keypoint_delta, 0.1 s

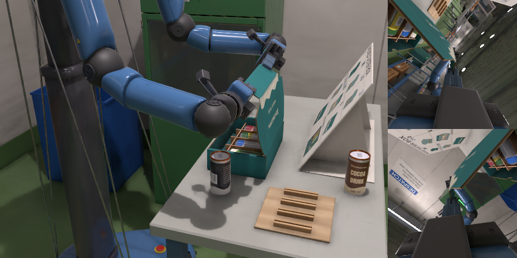R 126 360 1005, 43 5 90, -49 85 19, 2. L 199 360 1196, -28 5 -96, 49 -85 -19, 2. Base. Camera 1447, -1 42 91, 100 2 0

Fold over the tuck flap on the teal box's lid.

R496510501490496505499491501 L495510502492496503501491500 B500500500
